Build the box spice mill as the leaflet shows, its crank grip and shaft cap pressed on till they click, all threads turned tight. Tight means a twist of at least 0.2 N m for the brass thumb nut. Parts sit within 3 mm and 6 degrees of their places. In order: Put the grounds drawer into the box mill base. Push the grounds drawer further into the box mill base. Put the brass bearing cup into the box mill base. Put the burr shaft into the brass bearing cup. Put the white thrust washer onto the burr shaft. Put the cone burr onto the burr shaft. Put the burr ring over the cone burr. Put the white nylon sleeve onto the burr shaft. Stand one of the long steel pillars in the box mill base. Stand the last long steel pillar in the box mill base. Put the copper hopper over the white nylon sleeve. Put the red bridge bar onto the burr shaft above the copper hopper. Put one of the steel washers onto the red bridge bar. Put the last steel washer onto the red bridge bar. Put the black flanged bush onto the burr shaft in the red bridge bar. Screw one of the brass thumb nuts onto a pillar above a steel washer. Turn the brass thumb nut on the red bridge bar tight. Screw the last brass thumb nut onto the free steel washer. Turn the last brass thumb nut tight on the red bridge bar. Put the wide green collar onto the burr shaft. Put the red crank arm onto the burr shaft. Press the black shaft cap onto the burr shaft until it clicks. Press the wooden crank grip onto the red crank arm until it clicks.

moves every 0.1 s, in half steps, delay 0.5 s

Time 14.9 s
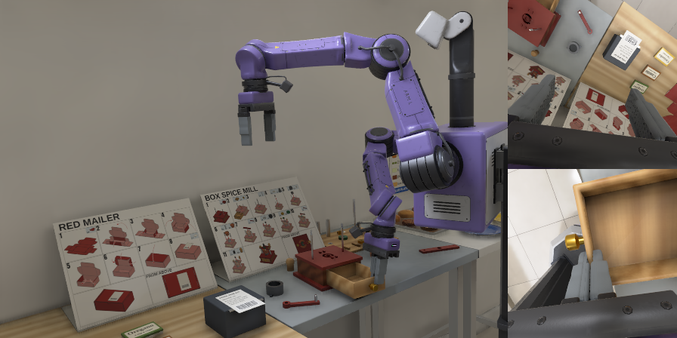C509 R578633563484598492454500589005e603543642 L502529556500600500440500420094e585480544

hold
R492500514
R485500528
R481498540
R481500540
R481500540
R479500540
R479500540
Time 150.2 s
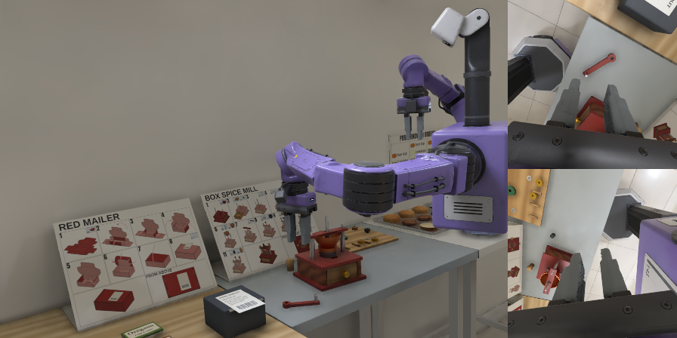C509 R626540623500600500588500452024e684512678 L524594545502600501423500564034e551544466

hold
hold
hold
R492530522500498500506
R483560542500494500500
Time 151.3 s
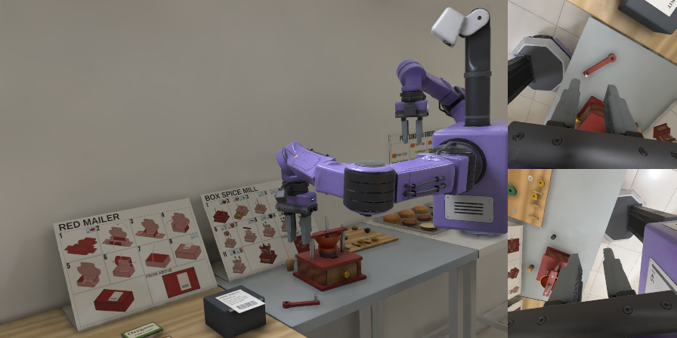C509 R625545626500600500588500453030e684515679 L524594545501600501423500564034e551544466

R471600573502482500500
R471602575502482500500
R471602573502482502500
R469602573502482502500
R471600573500482502500
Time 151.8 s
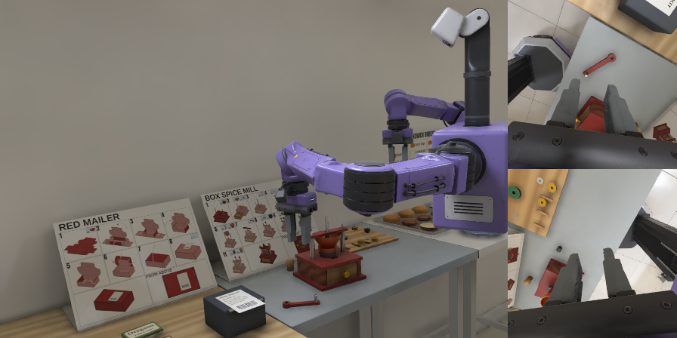C509 R618568643500600499593499463030e690528683 L524594546501600501423500564034e552544466

R469600575500482502500
R469600575502484502500
R469602575502486502500
R471602573502486502500
R471600571502488502500
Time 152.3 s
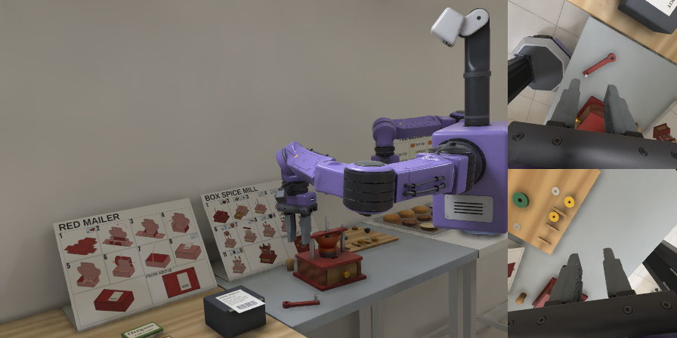C509 R611591659501600500597499476030e691535684 L524594546501600501423500564034e552544466

R475598560502490502500e462532507
R479590548502492502500e464528503
R489560528500494502500e478522502
R494526514
hold
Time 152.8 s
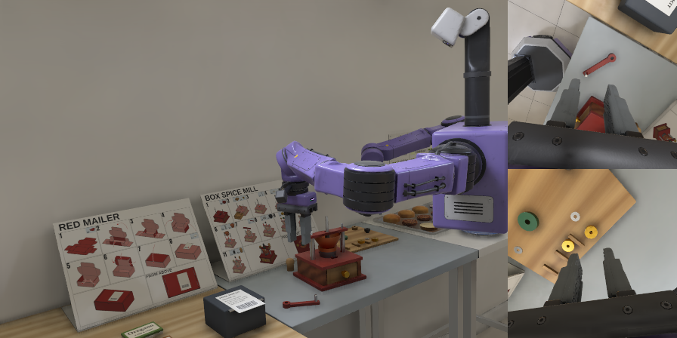C509 R605615676501600499599499489030e685540686 L524594546501600501423500564034e552544466

R500500500
hold
hold
R498504500
R498508500
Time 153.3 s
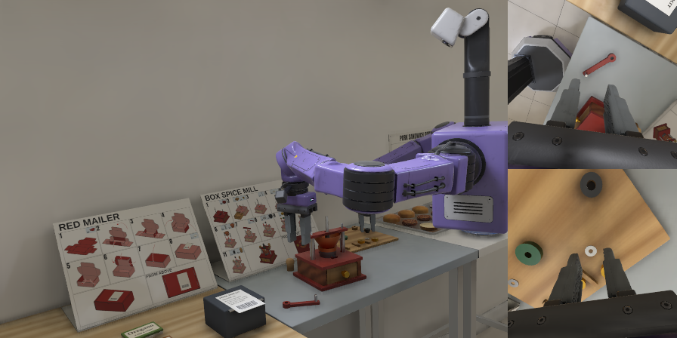C509 R601632686501600499600499495030e678545687 L524594546501600501423500564034e552544466

R498512498
R498512498
R500512498
R500512498
R500512498
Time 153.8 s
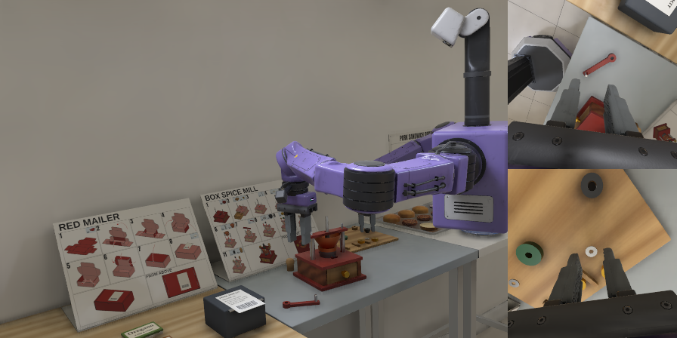C509 R601632686500600500600500495030e678545687 L524594546501600501423500564034e551544466

R500512498
R500512500
R500512500
R500512500
R500512500
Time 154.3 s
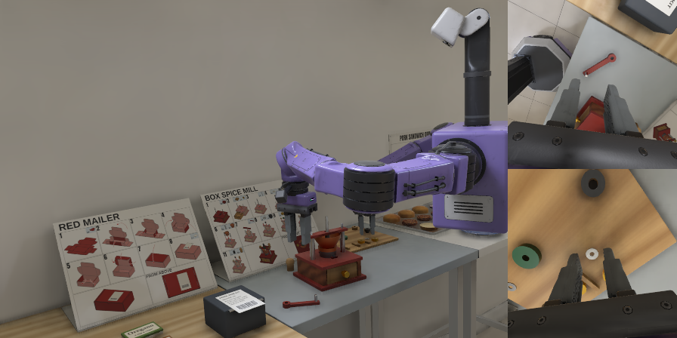C509 R601635685500600500600500495030e677546687 L524594546501600501423500564034e551544466

R500510500
R500506500
R500504500
R500504500
R500504500
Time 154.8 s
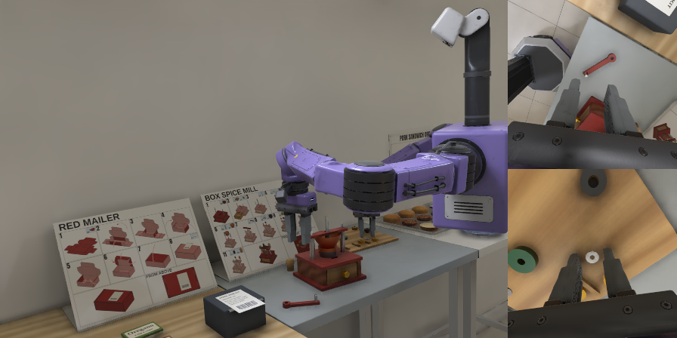C509 R600638685500600500600500495030e676547687 L524594546501600501423500564034e551544466

R500504500
hold
R500500500
R500500500500500500500
hold
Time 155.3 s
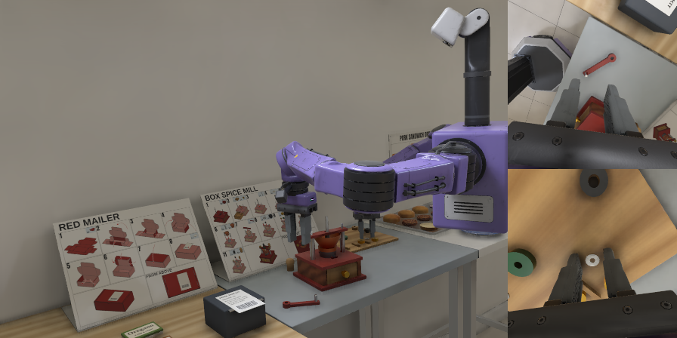C509 R600640685500600500600500495030e676547687 L524594546501600501423500564034e551544466

hold
hold
hold
R500500500500500500470
hold
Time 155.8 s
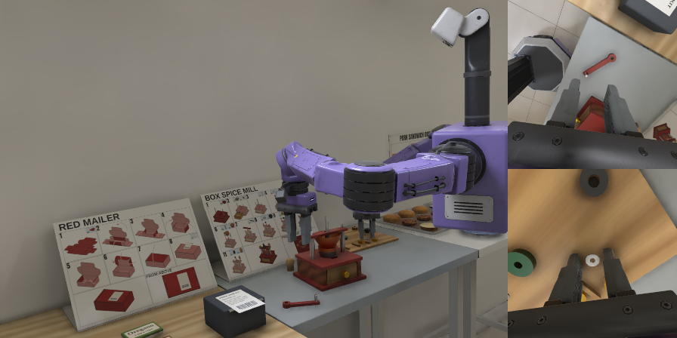C509 R600640685500600500600500495030e676547687 L524594546501600501423500564034e551544466

hold
hold
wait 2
R500466498
R498432494
R478412476
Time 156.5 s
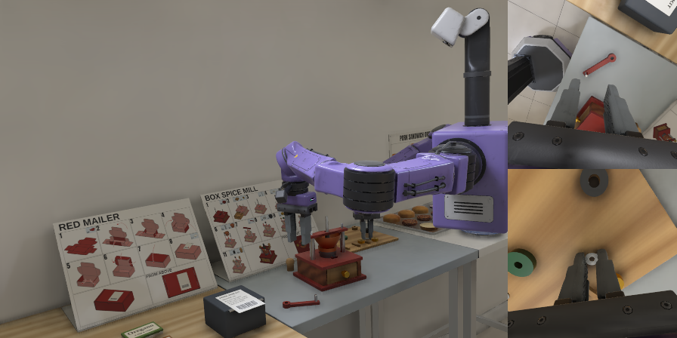C509 R600640685500600500600500495016e676547687 L524594546501600501423500564034e551544466

R457420453
R435436431
R425452421
R421462417
R420464415
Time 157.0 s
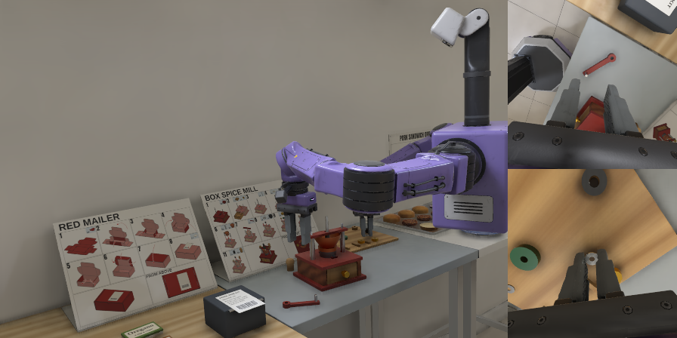C509 R600634685500600500600500495016e677545687 L524594546501600501423500564034e551544466

R422464415
R422464415
R422464415
R420464415
R422464415
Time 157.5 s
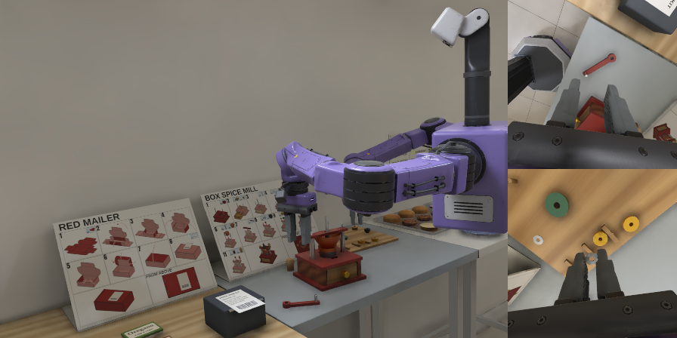C509 R586620671500600500600500495016e665540686 L524594546501600501423500564034e551544466

R424464413
R426464411
R428464409
R432464409
R434464405
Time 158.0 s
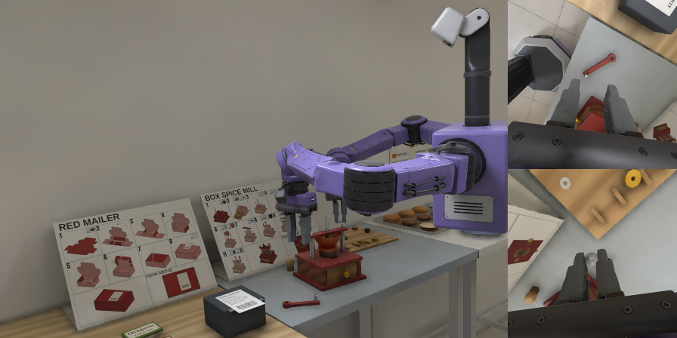C509 R568611651500600500600500495016e644536679 L524594546501600501423500564034e551544466

R440464403
R448464397
R460466395
R470470391
R478484398
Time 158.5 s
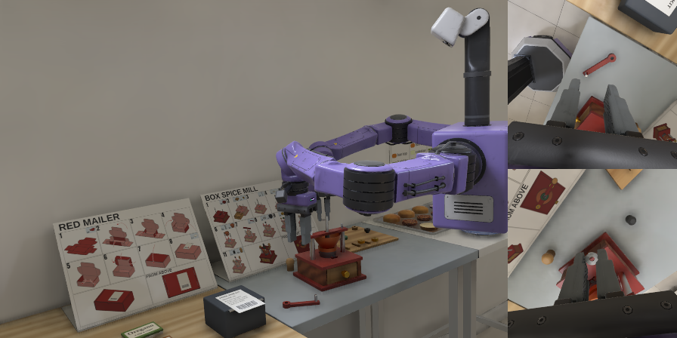C509 R551603630500600500600500495016e625534665 L524594546501600501423500564034e551544466

R484500412
R491508446
hold
hold
hold
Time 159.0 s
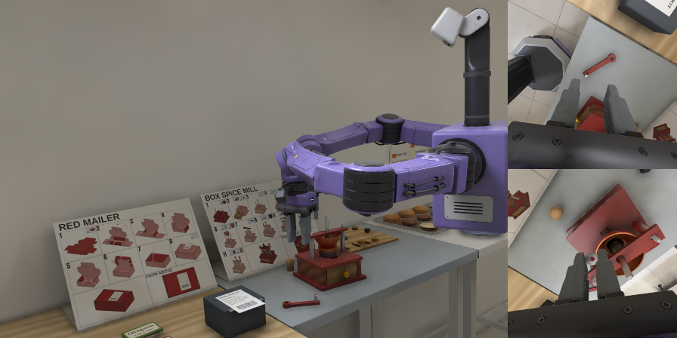C509 R539595606500600500600500495016e612532646 L524594546501600501423500564034e551544466

hold
R500500498
R500504498502502500500
R500508500
R502512500
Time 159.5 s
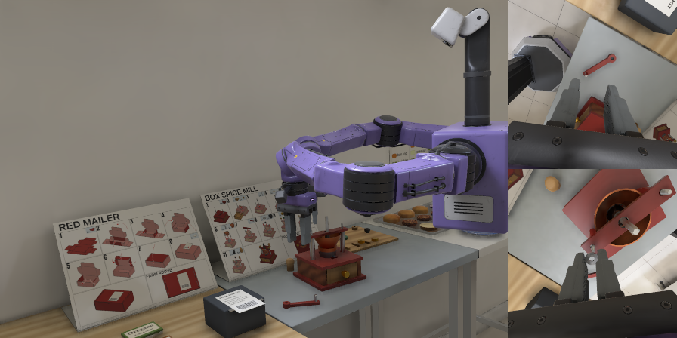C509 R537595594500600500600500495016e608533638 L524594546501600501423500564034e551544466

R502512500
R502514500
R500512500
R500512500
R500510500
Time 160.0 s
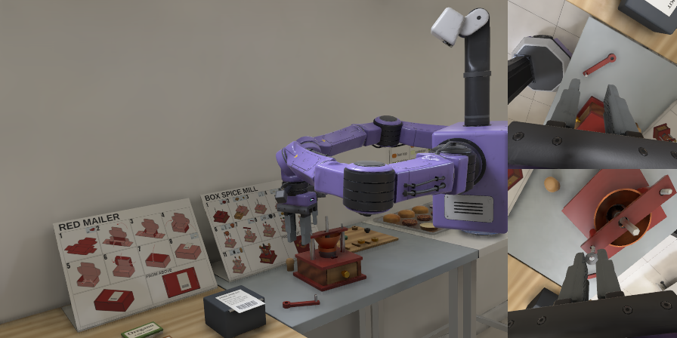C509 R537596594500600501600500494016e608533638 L524594546501600501423500564034e551544466

R502508502
R502506502
R500504502
R500504500
R500504500
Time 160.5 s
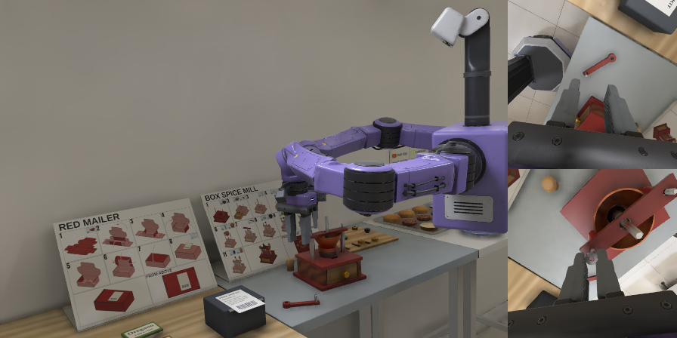C509 R537599594500600501600500494016e608535638 L524594546501600501423500564034e551544466

R500504500
R500504500
hold
R500504500
R500506500
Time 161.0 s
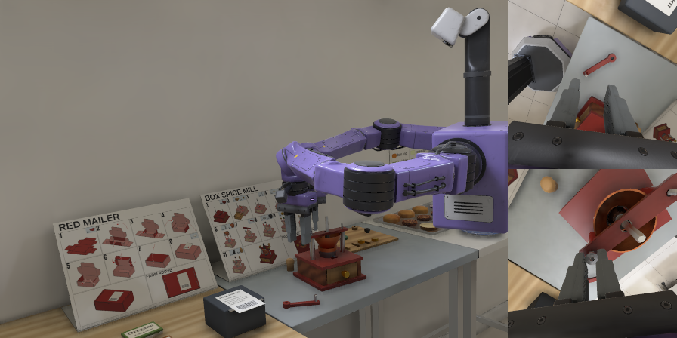C509 R537601594500600501600500494016e608535638 L524594546501600501423500564034e551544466

R500510500
R502510500
R502510500
R500510500
R500510500
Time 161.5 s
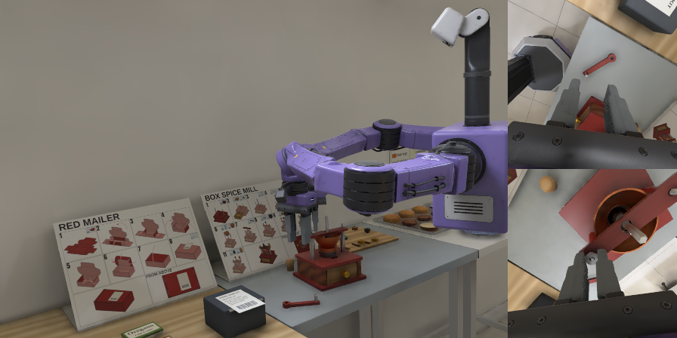C509 R537601594500600501600500494016e608536638 L524594546501600501423500564034e551544466

hold
hold
R500500502
hold
hold
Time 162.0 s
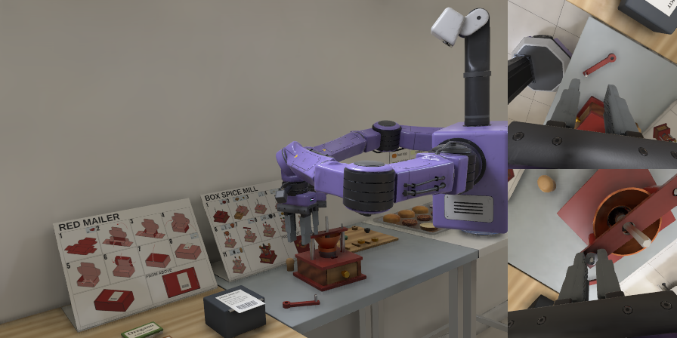C509 R537604594500600501600500494016e608537638 L524594546501600501423500564034e551544466

hold
hold
R500500500500500500511
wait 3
R502496502
R504468506
R506444520500504500500
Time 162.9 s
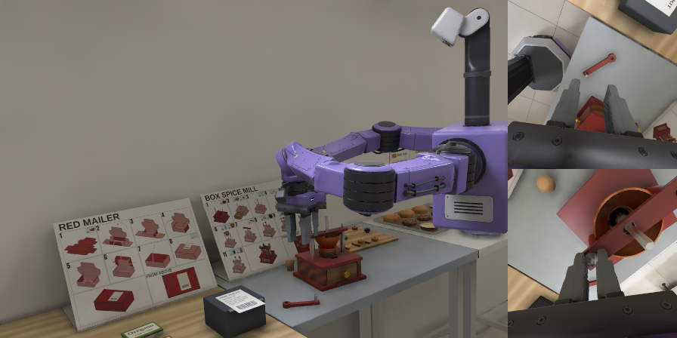C509 R537605594500600501600500494024e608538638 L524594546501600501423500564034e551544466

R517450552500512500500
R530480585500522500500
R536510607500528500500
R538524615500532500500
R538530613500536498500
R538530609500538498500
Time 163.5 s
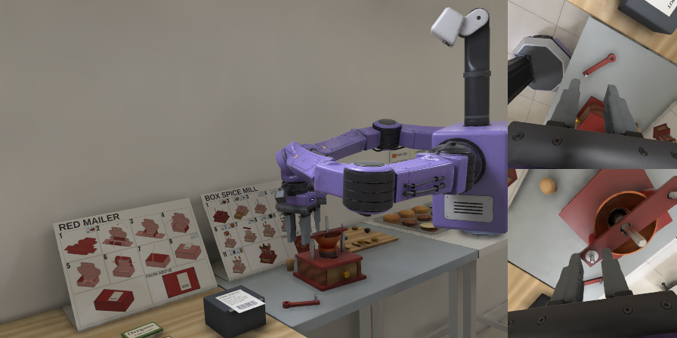C509 R538600596500600501600500494027e609535639 L524594546501600501423500564034e551544466

R538530609500540498500
R538530609500542500500
R536532611500544500500
R536532611500544500500
R536534611500544498500
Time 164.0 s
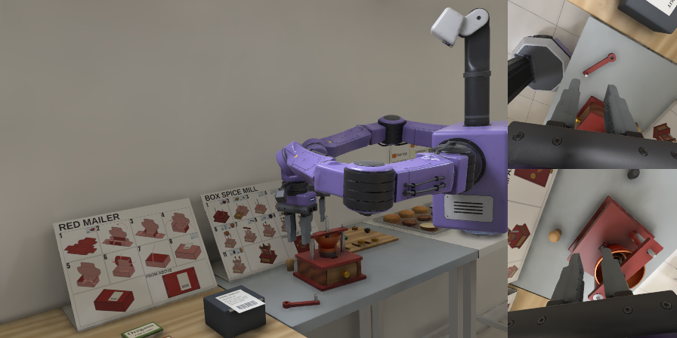C509 R545600619499600501596501472027e619534657 L524594546501600501423500564034e552544466

R536536609500542500500
R536542605500540500500
R536548603500538500500
R534558599500536500500
R530568591500532500500
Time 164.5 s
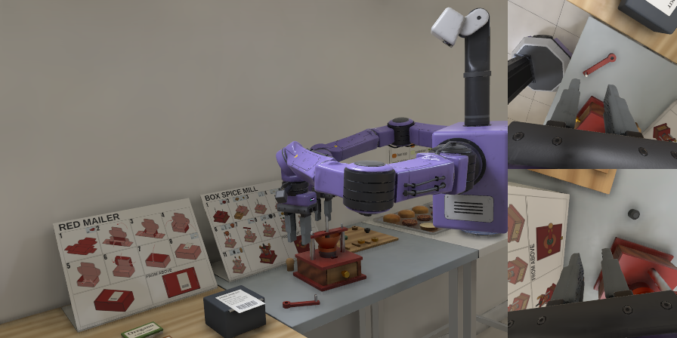C509 R554608644500600500581500441027e632538671 L524594546501600501423500564034e552544466

R523578570502526500500
R515578548502520500500
R508554524502512500500
hold
R500504500
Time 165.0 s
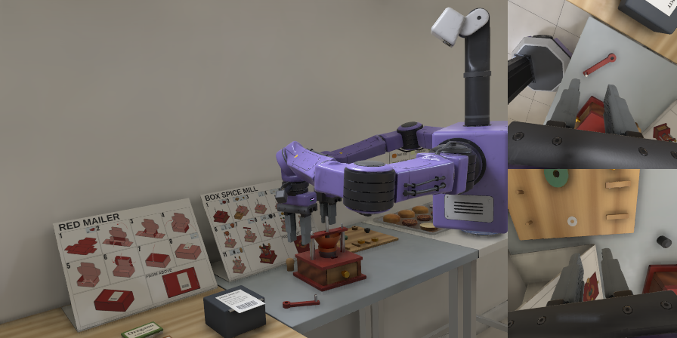C509 R562618669500600500558500418027e643543679 L524594546501600501423500564034e552544466

R502500498500500500500
hold
R500500500
R498504500
R498508500
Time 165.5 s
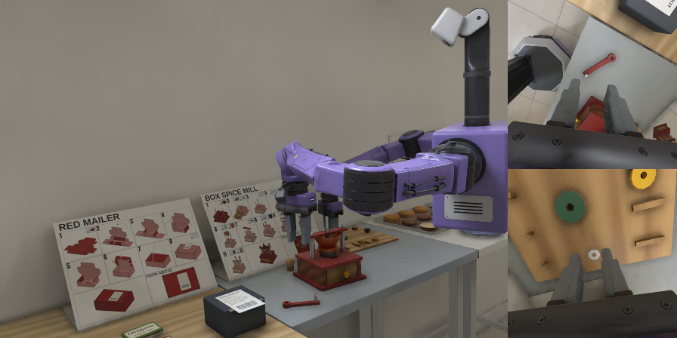C509 R565632679500600500545500411027e645550680 L524594546501600501423500564034e552544466

R500512498
R500512498
R500512498
R500512498
R500512500
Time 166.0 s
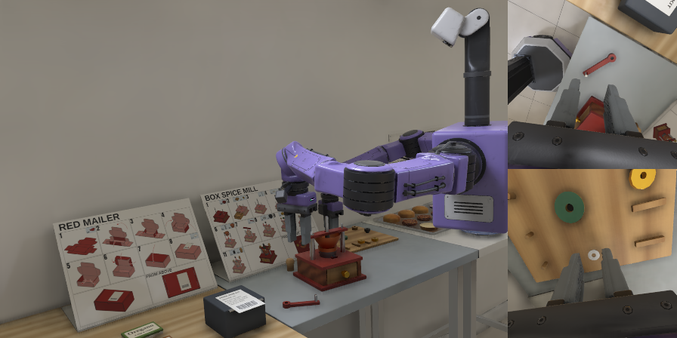C509 R565632679500600500545500411027e645550680 L524594546501600501423500564034e551544466

R500512500
R500512500
R500512498
R500512500
R500510500
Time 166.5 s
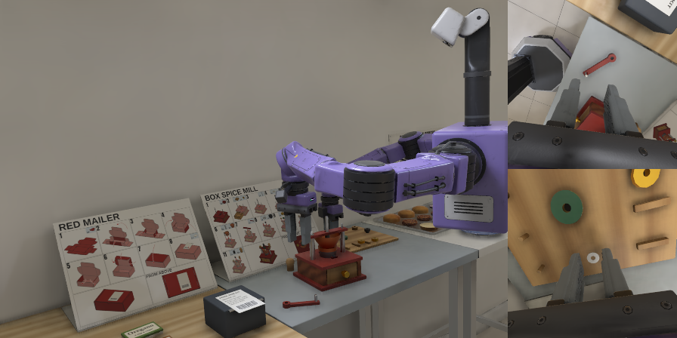C509 R565635679500600500545500411027e644552679 L524594546501600501423500564034e551544466

R500508500
R500506500
R500506500
hold
R500504500
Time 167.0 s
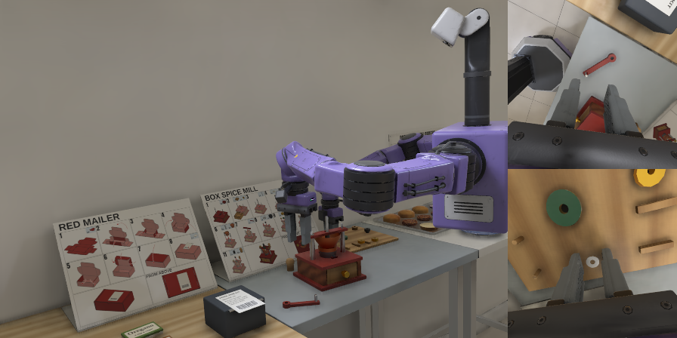C509 R565638679500600500545500411027e644553679 L524594546501600501423500564034e551544466

R500504500
hold
hold
R500500500
hold
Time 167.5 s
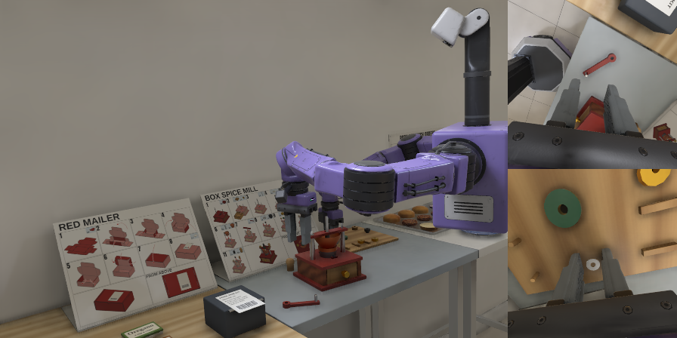C509 R565640679500600500546500411027e643554679 L524594546501600501423500564034e551544466

hold
hold
hold
hold
R500500500500500500473
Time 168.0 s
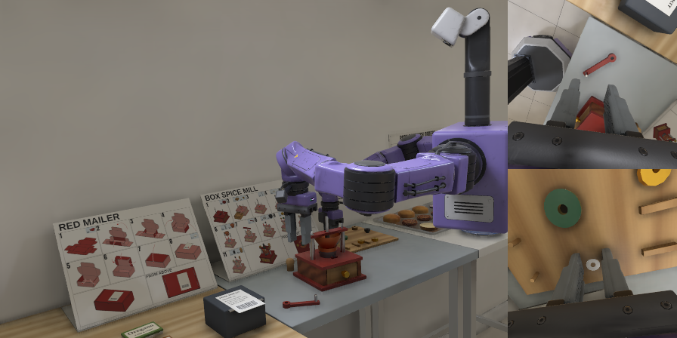C509 R565640679500600500546500411027e643554679 L524594546501600501423500564034e551544466

hold
hold
hold
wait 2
R504464494
R512430484500498500500
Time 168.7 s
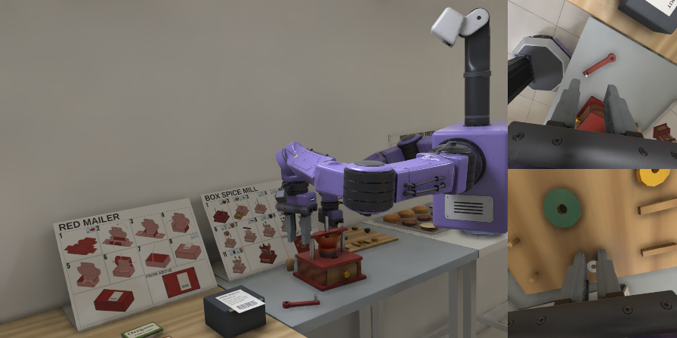C509 R565640679500600500546500411016e643554679 L524594546501600501423500564034e551544466

R529412459500494500500
R547420431498492498500
R546430407498490498500
R534436395498488498500
R516440388500488498500
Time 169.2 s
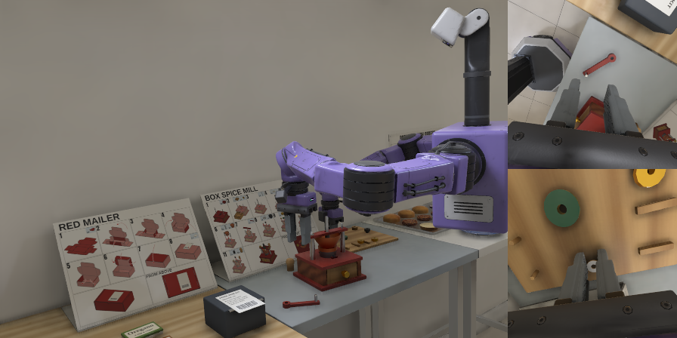C509 R565636678500600500546500411016e644553679 L524594546501600501423500564034e552544466

R500438386500486500500
R488438384500486500500
R482438386498486500500
R478438386498486498500
R476440388498488498500
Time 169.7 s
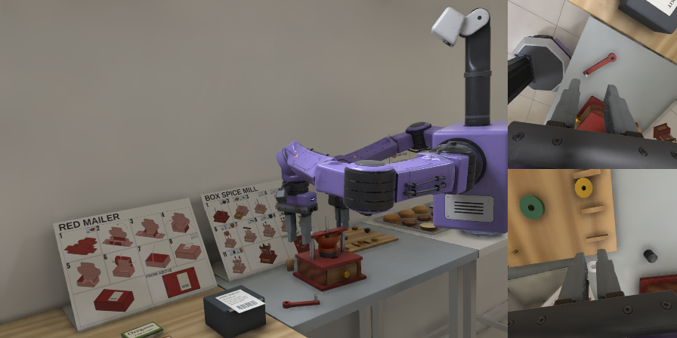C509 R574619660500600500552500415016e652543683 L524594546501600501423500564034e551544466

R472440388500488500500
R472444390500488500500
R474458396500490500500
R478476408
R485492442498496502500
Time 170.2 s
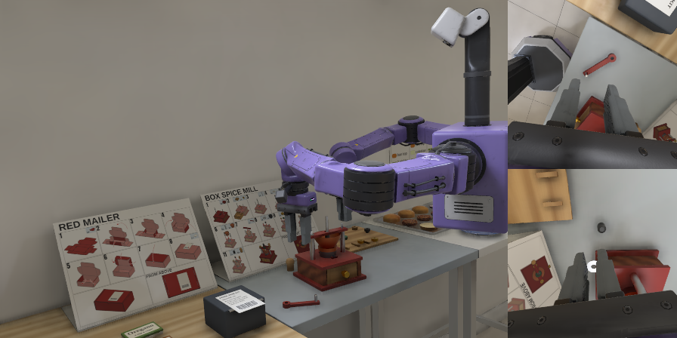C509 R570605634500600500561500421016e642536678 L524594546501600501423500564034e551544466

R494498476
hold
R502500502500500500500
hold
hold
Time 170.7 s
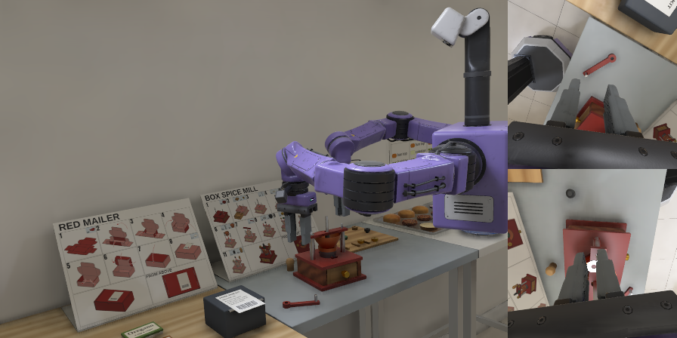C509 R564595610501600501567500425016e627531666 L524594545501600501423500564034e551544466

R500502500
R500506502
R502510504
R504512504
R504512504
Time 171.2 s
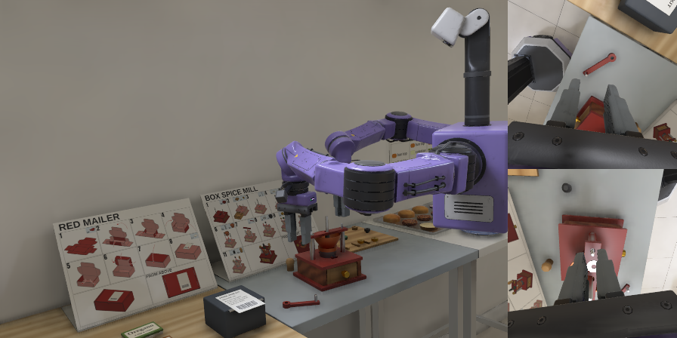C509 R564595609500600500567500426016e626531665 L524594546501600501423500564034e551544466

R504512504
R504512504
R502512502
R502510502
R500510500
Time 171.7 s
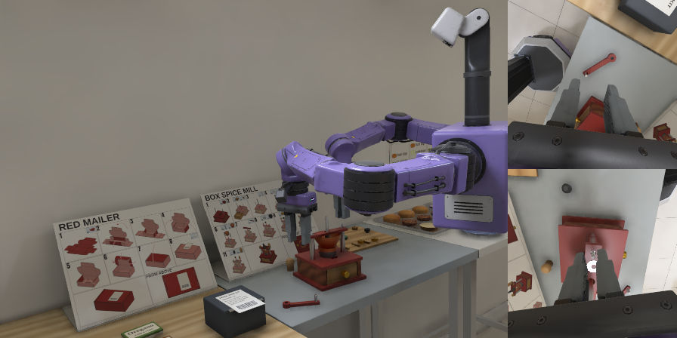C509 R564597609500600500567500426016e626532665 L524594546501600501423500564034e552544466

R500508500
R500506500
R500504500
R500504500
R500504500
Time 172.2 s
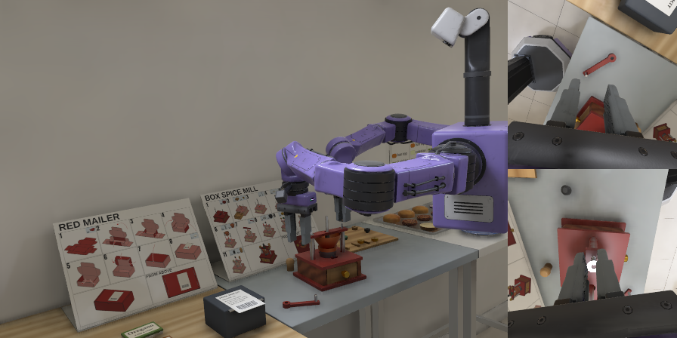C509 R565599610500600500567500426016e626533666 L524594546501600501423500564034e552544466

R502504500
R502504500
R500504500
R500504500
R500508500
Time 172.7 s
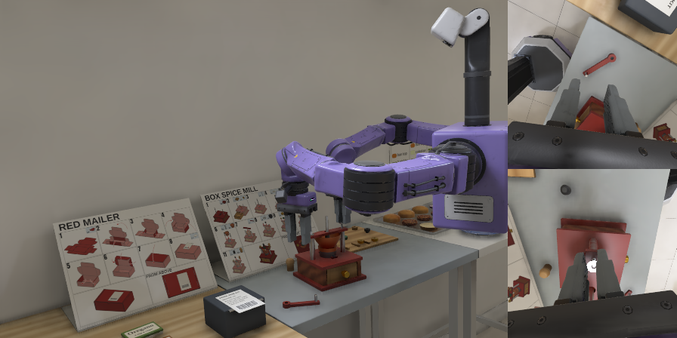C509 R565601610500600500567500426016e626534666 L524594546501600501423500564034e551544466

R500510500
R500512500
R500510500
R502510500
R502508500
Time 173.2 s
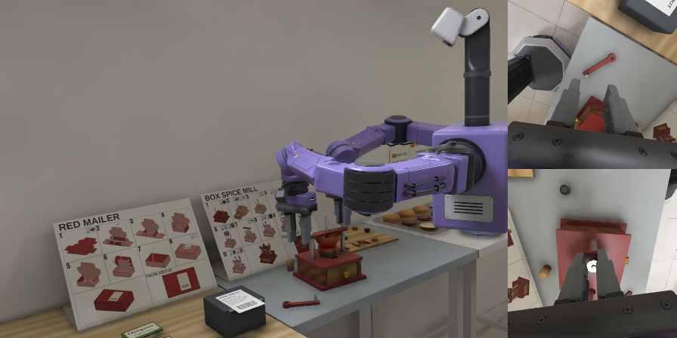C509 R565602610500600500567500426016e626534666 L524594546501600501423500564034e551544466

hold
hold
hold
R500500500500500500520
hold
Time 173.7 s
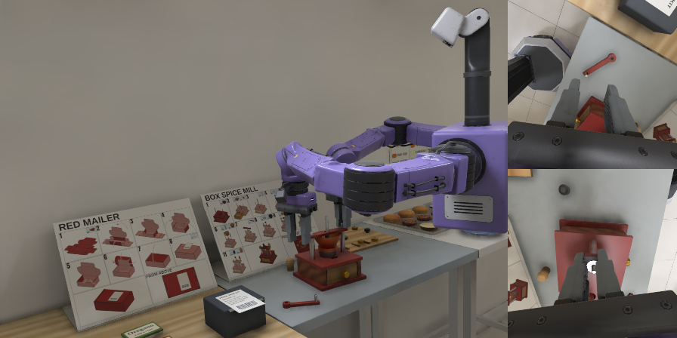C509 R565604610500600500567500426016e626536666 L524594546501600501423500564034e551544466

hold
hold
R502484504
R504454512
R515446536
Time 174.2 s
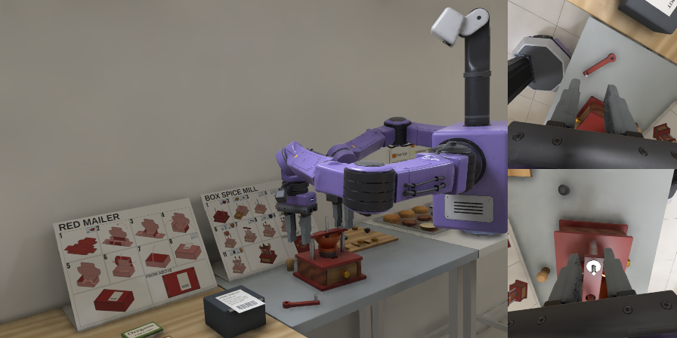C509 R565605610500600500567500426036e626536666 L524594546501600501423500564034e551544466

R529470569
R542502595
R546524607
R546532609
R546536607
R546534603
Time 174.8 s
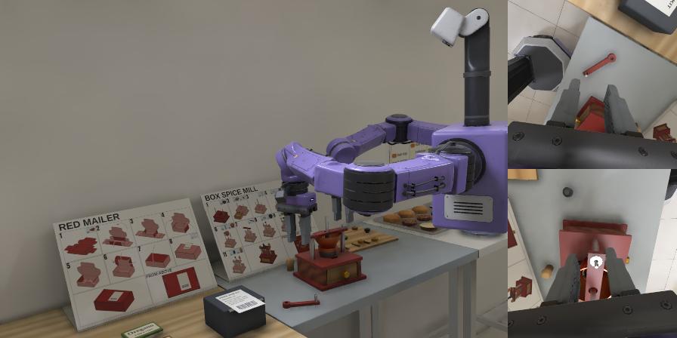C509 R566599612500600500567500426036e628533667 L524594546501600501423500564034e551544466

R546534603
R544534605
R544536607
R544536605
R546534605
